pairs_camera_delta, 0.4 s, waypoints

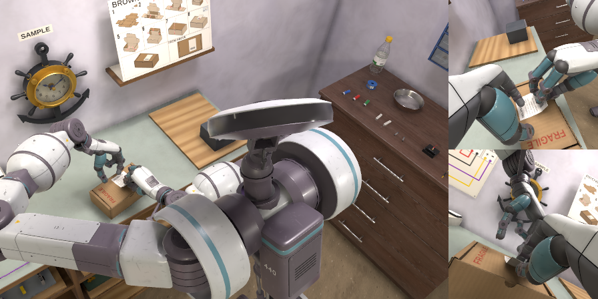R -345 118 1569, -60 11 79, -40 -90 -18, 0, tips 22 47 153, 30 64 154, 6 65 154. L -407 89 1555, 2 85 53, -62 43 -66, 25, tips 21 -27 153, 22 -89 154, 9 -55 93. Base. Camera 1367, 11 -67 -74

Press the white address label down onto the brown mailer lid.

R: position x=+0 y=+0 z=+0 rotation rx=+0.1 ry=+0.0 rz=+0.0 thumb thumb_x=+1 thumb_y=+4 thumb_z=-1 index index_x=+0 index_y=-3 index_z=-1 middle middle_x=+0 middle_y=-3 middle_z=-1 | L: position x=+1 y=+0 z=-1 grip=+1 thumb thumb_x=+0 thumb_y=+0 thumb_z=+0 index index_x=+0 index_y=+0 index_z=+0 middle middle_x=+0 middle_y=+0 middle_z=+0 | base forward=+0 left=+0 turn_left=+0.0
